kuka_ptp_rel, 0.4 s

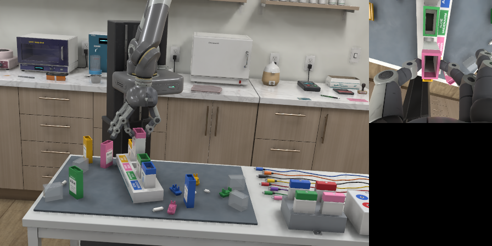R joints -3 26 -33 122 7 43 49, 454 -206 189, -1 -5 -100, -22 -97 5, 30, tips 0 -28 176, 30 100 175, 0 26 178, -30 100 175. Torso joints 891. Base. Camera 1775 -869 697, -80 52 -30, 53 85 6

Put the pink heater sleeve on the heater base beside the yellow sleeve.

PTP_REL {A1 2.32, A2 4.15, A3 3.07, A4 0.92, A5 5.62, A6 -6.01, A7 -0.82}
GRIP(15.7)
